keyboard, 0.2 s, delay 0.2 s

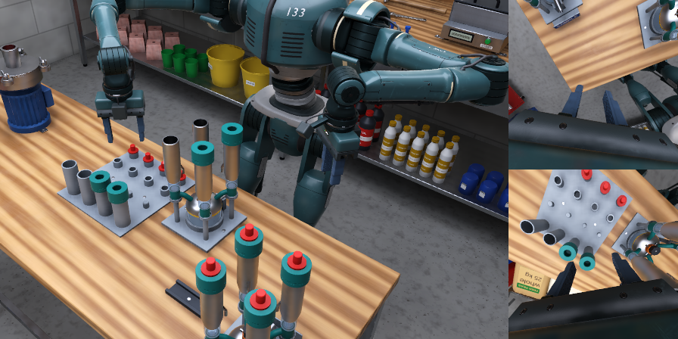R -300 706 1036, 1 100 1, 99 -1 13, 67. L 190 643 831, 0 100 0, -27 0 96, 38. Base. Camera 949, 2 61 79, 100 -4 0

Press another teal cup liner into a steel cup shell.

R> a29 f32 s9
